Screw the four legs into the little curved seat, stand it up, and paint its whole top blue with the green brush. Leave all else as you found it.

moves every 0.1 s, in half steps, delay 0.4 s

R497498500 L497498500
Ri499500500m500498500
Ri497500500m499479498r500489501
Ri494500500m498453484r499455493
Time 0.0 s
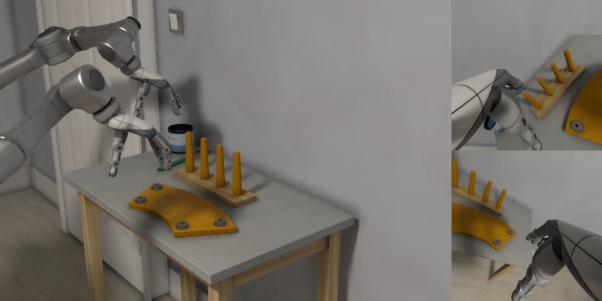C519 R449629587500600500593500536104t509490633i525612635m507613635r489613631e380608506 L448629696500600500407500464104t509510633i525388635m506387635r489387631e363586749

Ri493500499m500443458r499438468
Rm501461455r500450443
Rm502485470r500479452
Rm501497488r501496479
Rm500499493r501500493
Rm500500495r501500497
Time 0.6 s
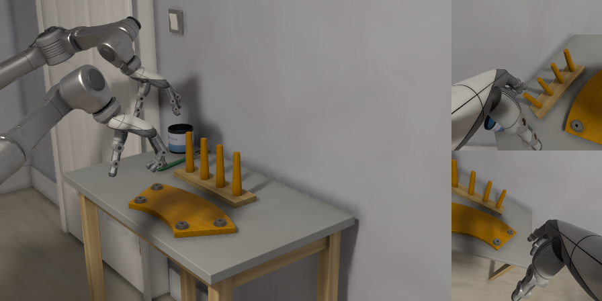C519 R449629587500600500593500536081t509490633i519612635m505562615r488565620e380608506 L448629696500600500407500464104t509510633i525388635m506387635r489387631e363586749

hold
hold
hold
hold
hold
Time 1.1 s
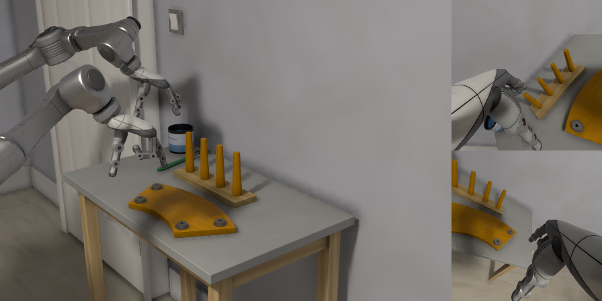C519 R449629587500600500593500536073t509490633i517612634m506547581r489543572e380608506 L448629696500600500407500464104t509510633i525388635m506387635r489387631e363586749

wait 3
R498498503t500502501i499498501
R506500515500502500500t501506501i500491502 Lt501496501i500504501m500504500r500504500
R521502531500506500500t501509500i500487501 Lt501493501i500507501m500507500r500507500
R539506555500510500500t501510500i500487500 Lt501491500i500509500m500510500r500510500
R552508574498514499500i500490499 Lt502490500i500509500m500510500r500510500
R558510586498516499500i500491500 Lt502490500i500510500m500510500r500510500
R561510589500516497500t501502498i500491500 Lt502490500i500510500m500510500r500510500
R561510589501516498500t501505500i500490500 Lt502490500i500510500m500511500r500510500
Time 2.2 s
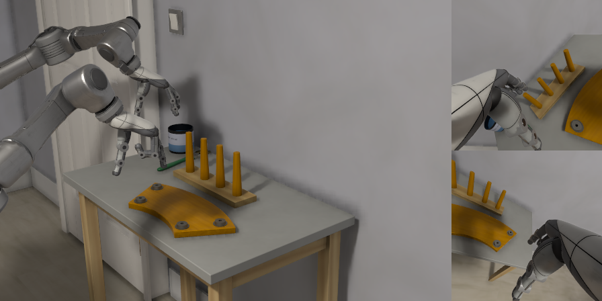C519 R452629591499600500594500533061t510496634i516600636m507547580r489543572e391614511 L448628696500600500407500464094t510504634i525394636m506393635r489393631e363586749

R561510589501516498500t501508500i500490500 Lt502490500i500509500m500511500r500511500
R562512590500516497500t502510500i500489500 Lt502490500i500510500m500511500r500511500
R564512588500516497500t502511500i500496500 Lt502491500i500510500m500510500r500511500
R564512588500516497500t502510500i500496500 Lt501491500i500511499m500510500r500510500
R564510588500518497500t502509500i500496500 Lt501492500i500506499m500505500r500505500
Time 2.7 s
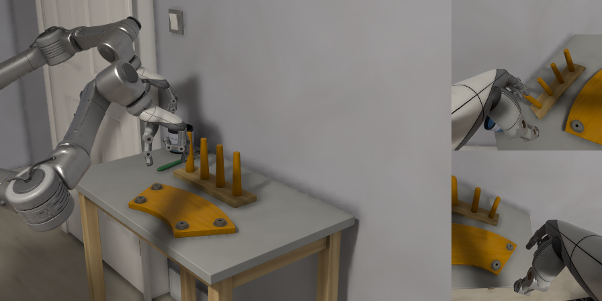C519 R467632612499600500598501520044t511506634i516584635m507547580r489543572e414623536 L448629696500600500407500464062t512488634i525410636m506410635r489410631e363586749

R564512588500518497500t501508500 Lt500498500i500504500m500504500r500503500
R562512587502516497500t500498500i500499500 Lt500497500r500502500
R562512587502516497500t500504500i501493499m500500499r500500499 Lt500496499i500503499m500502499
R564512588500516497500t500500501i500499500m500500501r500500499 Lt500499500i500501500m500501500
R562512584500516497500t500504500m500500501r500500501e506482618 Lt500500501
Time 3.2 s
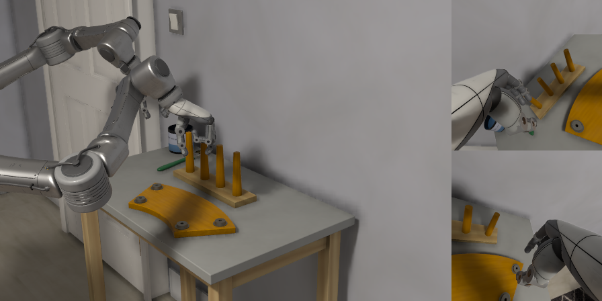C519 R484635635499600499600501506023t514522634i517575635m507547580r489543572e426624564 L448629696500600500407500464033t515474634i525425635m506425635r489424631e363586749

R558510579501516496500t500503500i499499500r500500501 Lt500501501
R547508561501512496500t501511498i501490498m500500497r500500498
R531508541502508497500t500502500i499501500m500500499r500500499
R517502518502506497500m500500501
R505500504i499506501r500500501
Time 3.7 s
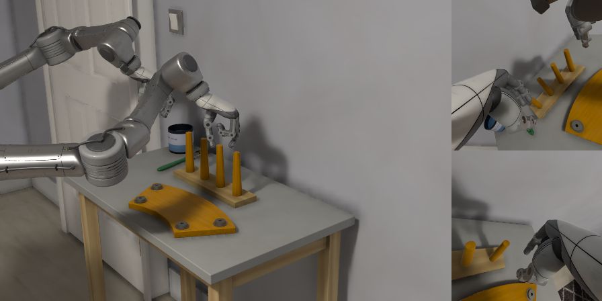C519 R500638657499600499600501492019t514525634i517573635m507547581r489543572e428620593 L448628696500600500407500464030t515473634i525426635m506427635r489426631e363586749

Rt500499500
R500500497 L497498500
hold
hold
hold
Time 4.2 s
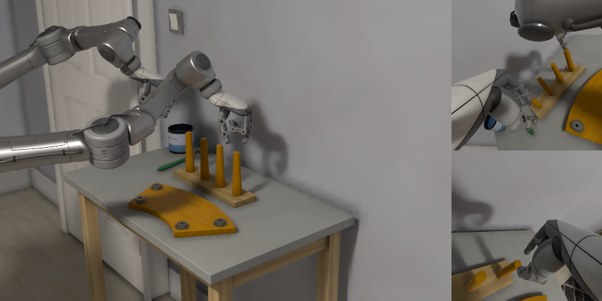C519 R506639665500600500599500486016t515528634i516573635m507547580r489543571e427618603 L448629696500600500407500464030t515473635i525427636m506427635r489426631e363586749

hold
R494496498 L496496499
hold
hold
hold
R498506499t500501500i500499500
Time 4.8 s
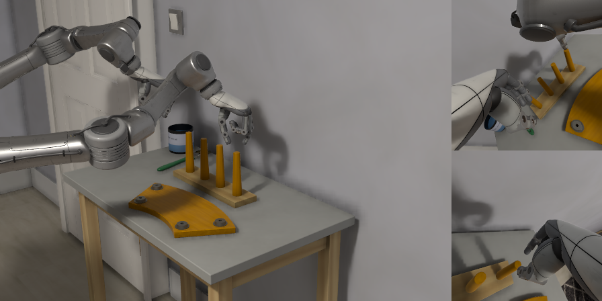C519 R507640665500600500599500486016t515528634i516573635m507547581r489543571e427619602 L448629696500600500407500464030t515473635i525427636m506427635r489426631e363586749

R498516499t500504499i500496499m500500499
R498528499t500501500i500499500
R498536499i500501500
R498542499
R498540499i500499500
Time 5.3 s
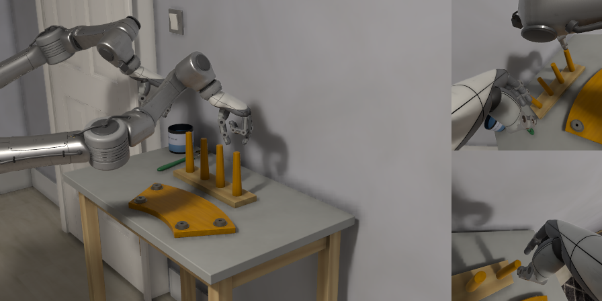C519 R506640665500600500599500486015t515528634i516573635m507547581r489543571e427619602 L448628696500600500407500464030t515473635i525427636m506427635r489426631e362586749

R498532499t501504500i500497500
R498520499i500497500
R497510500i500496500
Rt501503500i500496500
Ri500496500
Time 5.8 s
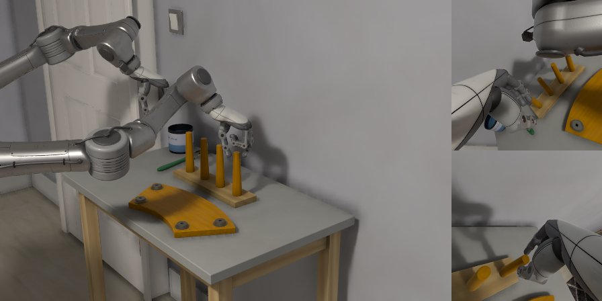C519 R507650665500600500599500486014t515529634i517571635m507547580r489543571e428625600 L448628696500600500407500464030t515473635i525427636m506427635r489426631e362586749

Rt500499500i499500500
Rt500507498i501493498m500500499r500500499
Rt501515496i502485495m500500497r500500497
R498494499t502520493i504480492m500500496
R497486498t501519494i503481493r500500497
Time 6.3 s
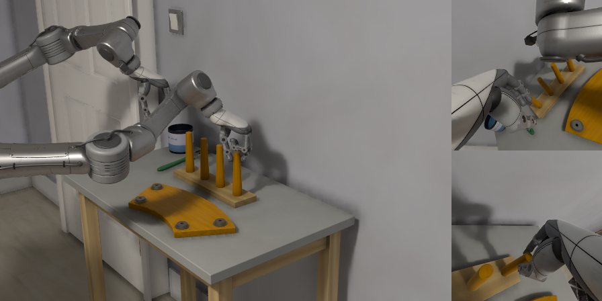C519 R507652665500600500599500486008t516533634i516568636m507547580r489543571e427627600 L448628696500600500407500464030t515473635i525427636m506427635r489426631e362586749

R496472499t501520493i503481493m500500497r500500497
R496462499t502520493m500500497r500500497
R492454491499502502500t501520493m500500497r500501497e501470506
R485450481499504502500t501520493m500500497r500501497
R470460460500512500500t501519494m500500497r500501497
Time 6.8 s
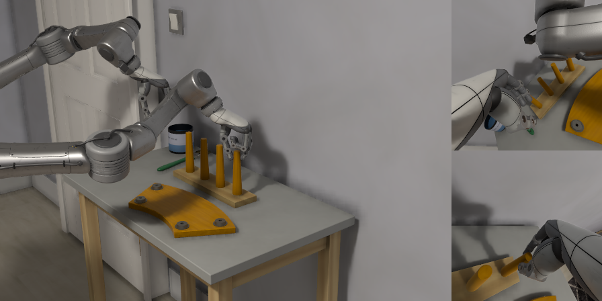C519 R507650665500600500599500486005t516535634i517565635m507547575r489543567e427626600 L448628696500600500407500464030t515473635i525427636m506427635r489426631e362586749

R455474443500518500500t501519494m500500497r500501497
R444488425500522500500t501519493m500500497
R437494414502524501500t501519493m500501498r500501499e502518418
R434498412500526503500t501519493m500501498r500501499e496494409 Le504508498
R434498412498526503500t501519494e491468406
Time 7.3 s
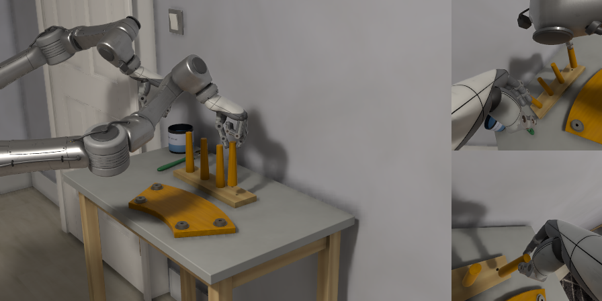C519 R503641659500600500598500481005t516535634i517565635m507547571r489545562e428621597 L448628696500600500407500464030t515473635i525427636m506427635r489426631e362586749

R434496412498526503500t501519494e484448405
R434498412499528502500t501519494e477440407
R434500412500528503500t501519493e471434413
R437498417499526504500t501519493e466432422 Lm500499500
R445506431499520504500t501519493e468446436
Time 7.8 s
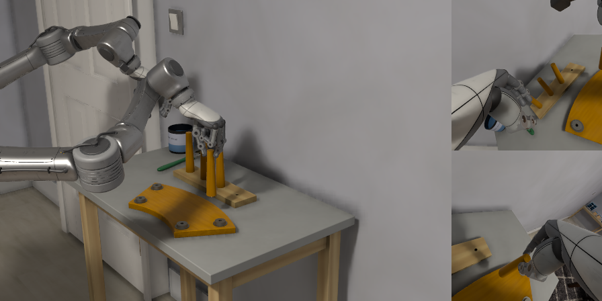C519 R486640636501600500591499458005t516535634i517565635m507548567r489546560e427618569 L448628696500600500407500464030t515473635i525427636m506427635r489426631e363586749

R457514447499516504500t501519493e474462455
R474522468499510502500t501519494e484474475
R488526486499506502500t501519494e492482491
R495524496t501519494e497486500
R496516499t501519493e499492502
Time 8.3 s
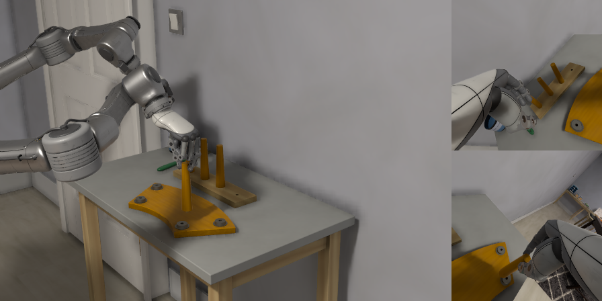C519 R472641618501600500582500442005t516535633i517565635m507548567r489546560e420606551 L448628696500600500407500464030t515473635i525427636m506426635r489426631e363586749

Rt501519493e500496503
R496504502t501519493
Rt501519493
Rt501519494
Rt501519494
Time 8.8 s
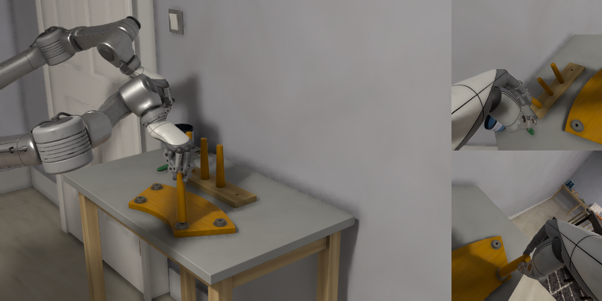C519 R470646615500600500579500439005t516535634i517565635m507548567r489546560e417601547 L448628696500600500407500464030t515473635i525427636m506426635r489426631e363586749

R498504496t501519494
R497506490t501519493
Rt501519493
Rt501519494
R499506502t500519494
Rt500519494
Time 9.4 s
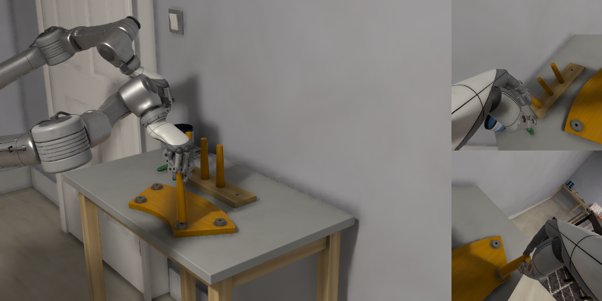C519 R470647614500600500579500439005t516535634i517565635m507548567r489546560e416600547 L448628696500600500407500464030t515473635i525427636m506426635r489426631e363586749

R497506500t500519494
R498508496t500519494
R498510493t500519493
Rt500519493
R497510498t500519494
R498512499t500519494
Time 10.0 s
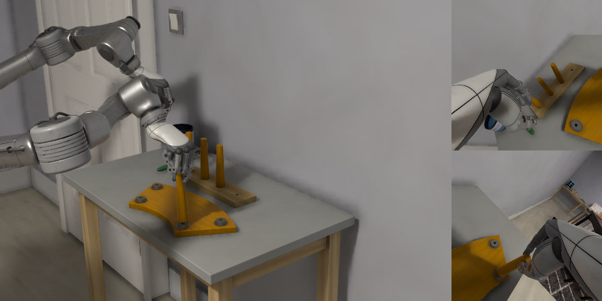C519 R470647614500600500579500439005t516535634i517565635m507548567r489546560e416600546 L448628696500600500407500464030t515473635i525427636m506426635r489426631e363586749

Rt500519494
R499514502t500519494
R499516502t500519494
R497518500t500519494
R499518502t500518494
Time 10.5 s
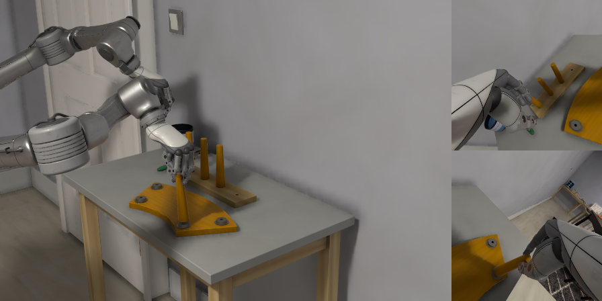C519 R470647612500600500579500439005t516536633i517565635m507548567r489546560e416601545 L448628696500600500407500464030t515473635i525427636m506426635r489426631e363586749

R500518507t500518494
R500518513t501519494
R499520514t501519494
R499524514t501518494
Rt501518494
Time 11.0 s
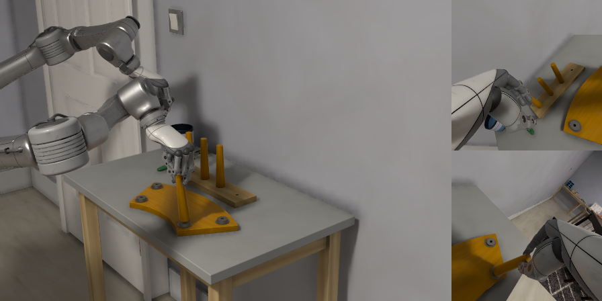C519 R470647613500600500579500439005t516536633i517566635m507548567r489546560e416601545 L447628696500600500407500464030t515473635i525427636m506426635r489426631e363586749

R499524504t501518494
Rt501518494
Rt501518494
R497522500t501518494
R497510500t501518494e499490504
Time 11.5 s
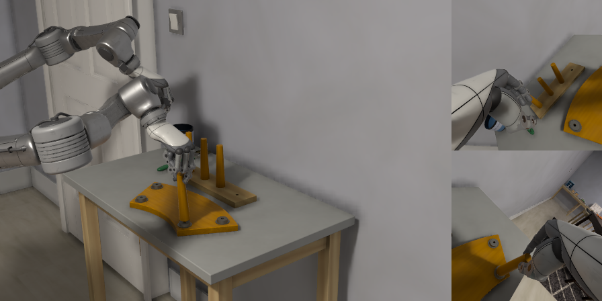C519 R470647615501600500579499439005t516536633i517566635m507548567r489546560e417601547 L447628696500600500407500464030t515473635i525427636m506426635r489426631e363586749

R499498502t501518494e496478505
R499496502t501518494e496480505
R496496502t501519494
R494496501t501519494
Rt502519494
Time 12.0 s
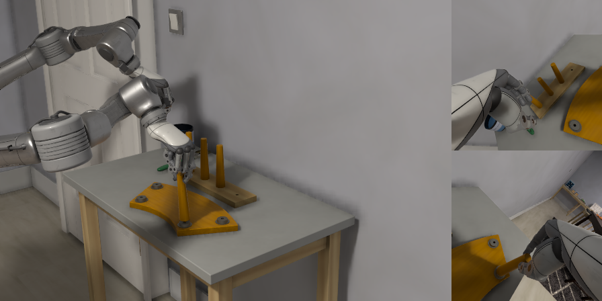C519 R471647615500600500579500439005t516536633i517565635m507548567r489546560e416598548 L448628696500600500407500464030t515473635i525427636m506426635r489426631e363587749

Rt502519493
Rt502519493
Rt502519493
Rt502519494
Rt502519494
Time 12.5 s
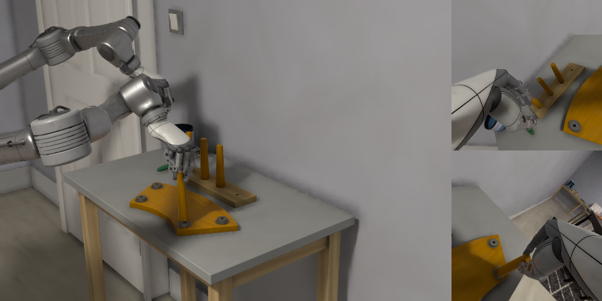C519 R470647615500600500579500439005t516535634i517566635m507548567r489546560e416597548 L448628696500600500407500464030t515473635i525427636m506426635r489426631e363586749

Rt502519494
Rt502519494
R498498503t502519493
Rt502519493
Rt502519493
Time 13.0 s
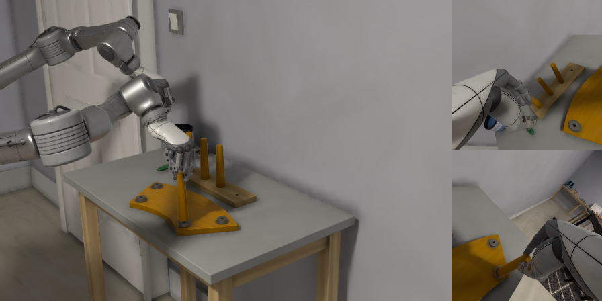C519 R470646615500600500579500439005t516536634i517566635m507548567r489546560e416597548 L448628696500600500407500464030t515473635i525427636m506426635r489426631e363586749

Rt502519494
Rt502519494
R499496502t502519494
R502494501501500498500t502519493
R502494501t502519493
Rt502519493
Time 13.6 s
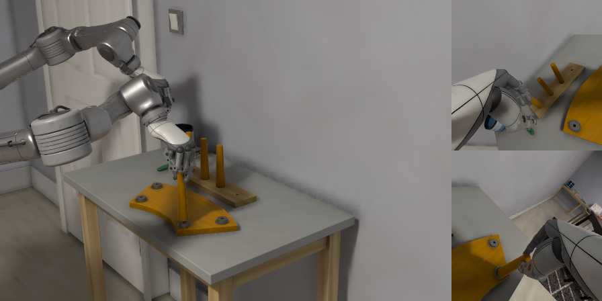C519 R470646616500600500579500439005t516536634i517566635m507548567r489546560e416597548 L448628696500600500407500464030t515473635i525427636m506426635r489426631e363586749

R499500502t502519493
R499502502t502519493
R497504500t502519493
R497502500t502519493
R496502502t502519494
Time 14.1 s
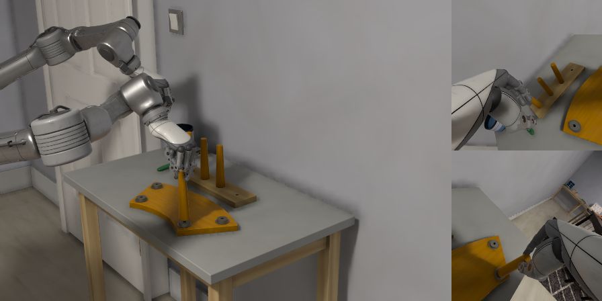C519 R471646616500600500579500439005t516536634i517566635m507548567r489546560e416597548 L448628696500600500407500464030t515473635i525427636m506426635r489426631e363586749

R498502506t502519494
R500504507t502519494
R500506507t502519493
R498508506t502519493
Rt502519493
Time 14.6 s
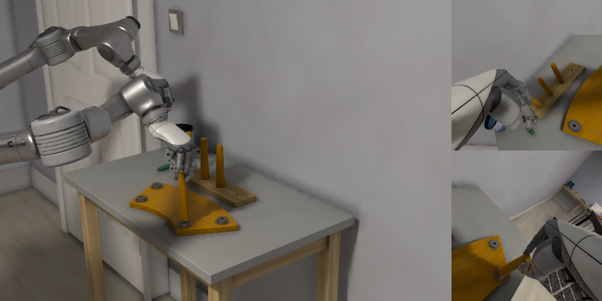C519 R471647616500600500579500439005t516536634i517566635m507548567r489546560e416597548 L448628696500600500407500464030t515473635i525427636m506426635r489426631e363586749

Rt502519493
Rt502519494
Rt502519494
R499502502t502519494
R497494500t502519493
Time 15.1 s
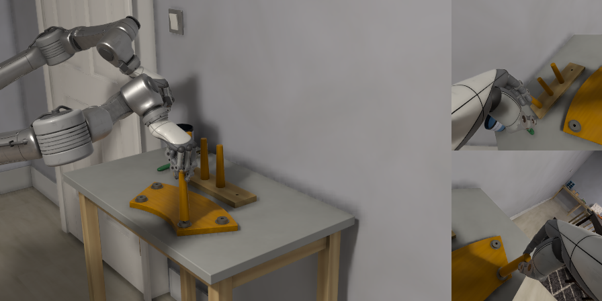C519 R471647617501600500579500439005t516536633i517566635m507548567r489546560e417598549 L448628696500600500407500464030t515473635i525427636m506426635r489426631e363586749

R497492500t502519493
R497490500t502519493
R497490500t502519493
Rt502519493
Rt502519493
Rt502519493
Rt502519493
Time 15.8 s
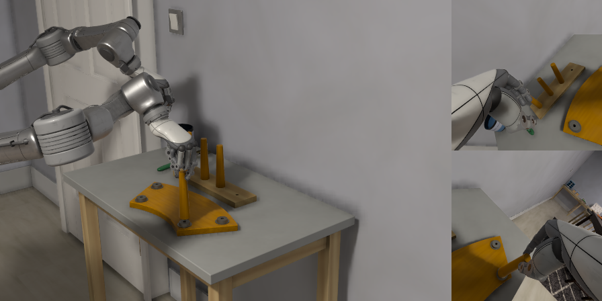C519 R471646617500600500579500439005t516536634i517566635m507548567r489546560e417597549 L448628696500600500407500464030t515473635i525427636m506426635r489426631e363586749

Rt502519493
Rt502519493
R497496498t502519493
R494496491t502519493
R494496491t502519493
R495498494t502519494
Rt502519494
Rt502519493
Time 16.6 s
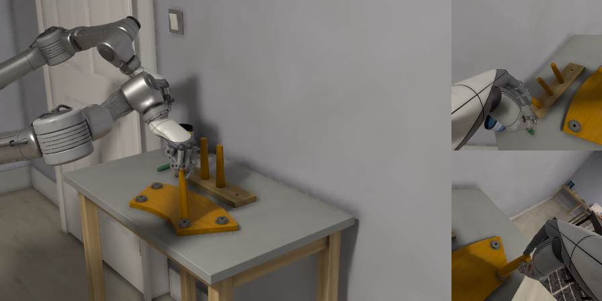C519 R471645617500600500579500439005t516536633i517566635m507548567r489546560e416597549 L448628696500600500407500464030t515473635i525427636m506426635r489426631e363586749

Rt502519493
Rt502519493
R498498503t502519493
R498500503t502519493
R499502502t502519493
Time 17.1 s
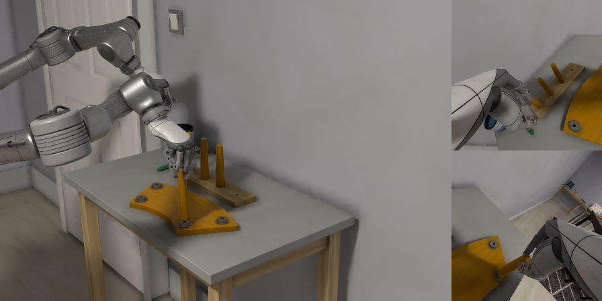C519 R471645615500600500579500439005t516536634i517566635m507548567r489546560e416597548 L448628696500600500407500464030t515473635i525427636m506426635r489426631e363586749

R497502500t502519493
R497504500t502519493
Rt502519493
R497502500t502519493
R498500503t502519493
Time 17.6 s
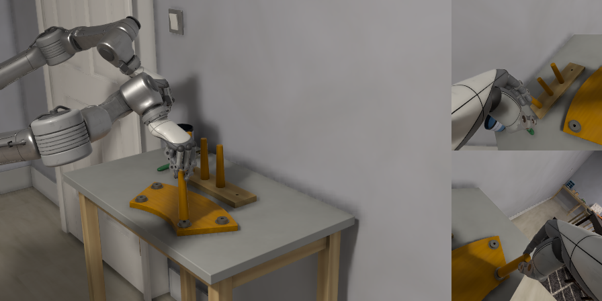C519 R471646616500600500579500439005t516536633i517566635m507548567r489546560e416597548 L448628696500600500407500464030t515473635i525427636m506426635r489426631e363586749

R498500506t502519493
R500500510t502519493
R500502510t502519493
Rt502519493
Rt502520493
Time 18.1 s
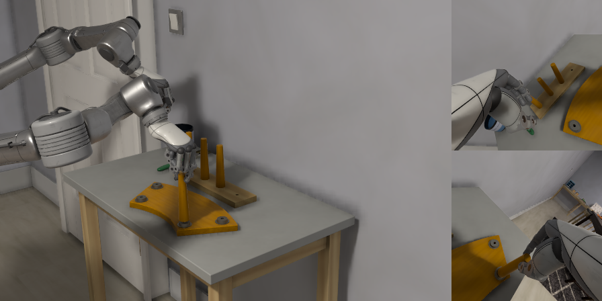C519 R471647616500600500579500439005t516536633i517566635m507548567r489546560e416598548 L448628696500600500407500464030t515473635i525427636m506426635r489426631e363586749

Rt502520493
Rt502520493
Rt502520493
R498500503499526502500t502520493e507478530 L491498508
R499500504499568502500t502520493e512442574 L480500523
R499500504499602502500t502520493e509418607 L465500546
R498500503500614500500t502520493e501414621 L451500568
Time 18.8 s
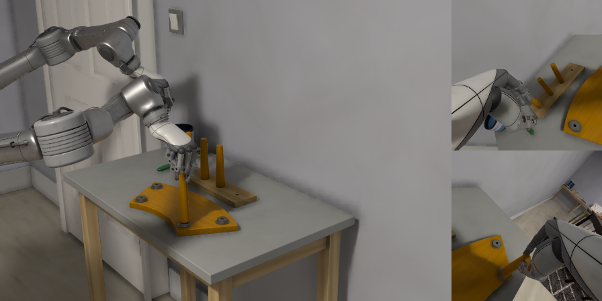C519 R471648617500600500579500439005t516535633i517565635m507548567r489546560e417598549 L448628696500600500407500464030t515473635i525427636m506426635r489426631e363586749

R498500503498616499500t502519493e493422628 L440500580
R499500502497616500500t502519493e491438634 L433500585
R499498502498592499500t501510497i502490497e491460611 L432500586
R499498502498550499500t500501500i500500501e494480568 L434500588
Rt500499500i500501500 L432498586
